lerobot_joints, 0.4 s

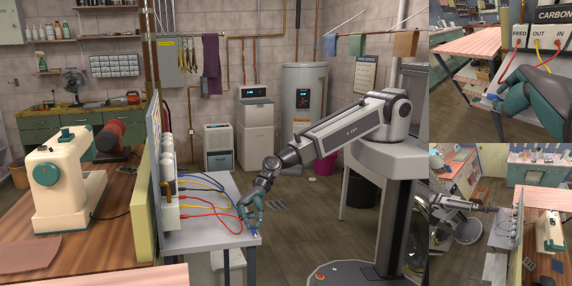R joints -18 70 45 51 -32 -10, 612 306 22, -9 65 -76, 99 13 0, 1, tips 16 32 121, 16 60 122, 6 36 85, -8 31 77, -18 32 69. Torso joints 699. Base. Camera 727 1209 591, 0 -96 -30, -100 1 -4
{"j1.pos": -17.5, "j2.pos": 70.4, "j3.pos": 44.8, "j4.pos": 50.6, "j5.pos": -32.2, "j6.pos": -10.4, "grip.pos": 1, "thumb_x.pos": 15.6, "thumb_y.pos": 32.5, "thumb_z.pos": 120.7, "index_x.pos": 16.1, "index_y.pos": 60.5, "index_z.pos": 121.8, "middle_x.pos": 6.5, "middle_y.pos": 35.8, "middle_z.pos": 85.3, "ring_x.pos": -8.4, "ring_y.pos": 30.6, "ring_z.pos": 77.1, "little_x.pos": -17.9, "little_y.pos": 31.9, "little_z.pos": 69.3, "t1.pos": 699.3, "forward.pos": 0.0, "left.pos": 0.0, "turn_left.pos": 0.0}

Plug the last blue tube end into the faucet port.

{"j1.pos": -18.8, "j2.pos": 68.8, "j3.pos": 47.5, "j4.pos": 53.8, "j5.pos": -29.3, "j6.pos": -13.8, "grip.pos": 0, "thumb_x.pos": 14.3, "thumb_y.pos": 30.2, "thumb_z.pos": 122.6, "index_x.pos": 15.0, "index_y.pos": 64.7, "index_z.pos": 122.9, "middle_x.pos": 5.9, "middle_y.pos": 36.8, "middle_z.pos": 86.3, "ring_x.pos": -8.3, "ring_y.pos": 30.9, "ring_z.pos": 78.1, "little_x.pos": -17.9, "little_y.pos": 32.1, "little_z.pos": 70.3, "t1.pos": 699.3, "forward.pos": 0.2, "left.pos": 0.0, "turn_left.pos": 0.0}
